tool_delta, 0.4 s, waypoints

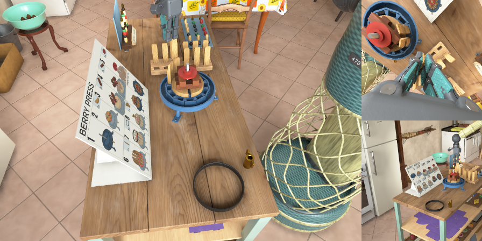R -47 496 828, -1 100 1, -59 -1 81, 8. Base. Camera 726, -1 77 64, 100 1 0

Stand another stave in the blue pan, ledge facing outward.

R553432418501500427492 B500500500
